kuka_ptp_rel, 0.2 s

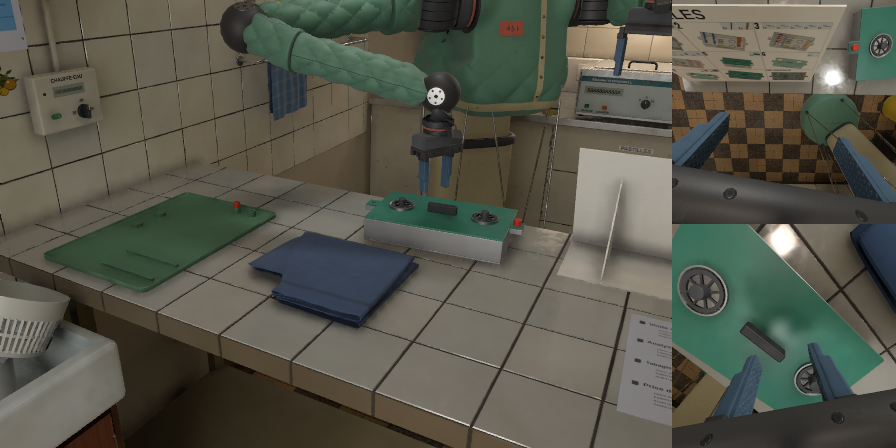R joints 77 79 -97 135 -107 77 39, 505 -377 137, 0 1 -100, 32 -95 -1, 50. L joints 93 31 -82 114 -84 98 -151, 657 3 397, 0 0 -100, -81 -59 0, 110. Torso joints 853. Base. Camera 1707 -850 589, -90 18 -40, 20 98 0

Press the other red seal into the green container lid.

R: PTP_REL {A1 -1.33, A2 6.96, A3 0.37, A4 0.79, A5 0.07, A6 -1.72, A7 -6.02}
L: PTP_REL {A1 -0.01, A2 -0.01, A3 -0.01, A4 -0.06, A5 -0.01, A6 -0.01, A7 -0.05}
